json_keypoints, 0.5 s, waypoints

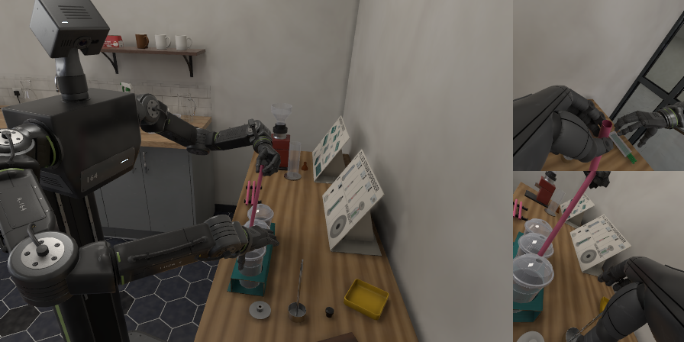R 555 6 264, 0 28 -96, 34 90 27, 81, tips 13 -12 103, 18 87 105, 3 91 105, -11 91 102, -23 88 86. L 488 225 386, -9 -93 -36, -100 9 1, 8, tips 13 -29 104, 20 -50 105, 5 -51 105, -8 -35 52, -18 -33 47. Base. Camera 786 -600 808, -32 84 -43, 93 37 2
{"right": {"points": [555.1, -28.3, 379.4, 538.3, -39.7, 250.9, 572.5, 51.1, 277.7], "thumb": [12.7, -11.9, 102.8], "index": [17.8, 86.6, 105.0], "middle": [3.2, 91.0, 104.8], "ring": [-10.7, 90.7, 102.0], "little": [-23.1, 87.8, 85.7]}, "left": {"points": [498.8, 336.3, 429.1, 473.6, 226.3, 385.8, 501.9, 223.7, 385.4], "thumb": [12.6, -29.5, 104.4], "index": [19.7, -50.1, 105.5], "middle": [5.4, -50.8, 105.0], "ring": [-8.1, -34.5, 52.2], "little": [-17.7, -33.1, 47.3]}, "base": [0.0, 0.0, 0.000]}

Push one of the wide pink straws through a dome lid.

{"right": {"points": [555.0, -28.3, 379.4, 538.2, -39.7, 250.9, 572.4, 51.0, 277.8], "thumb": [12.4, -12.3, 102.0], "index": [17.9, 89.5, 104.0], "middle": [3.0, 90.2, 104.6], "ring": [-10.7, 90.9, 101.9], "little": [-23.3, 89.1, 84.9]}, "left": {"points": [500.3, 344.1, 414.9, 477.8, 231.0, 380.5, 497.7, 228.9, 380.0], "thumb": [12.4, -32.9, 103.7], "index": [20.1, -49.0, 104.6], "middle": [5.2, -49.0, 104.6], "ring": [-8.2, -34.7, 52.1], "little": [-17.3, -33.1, 47.7]}}
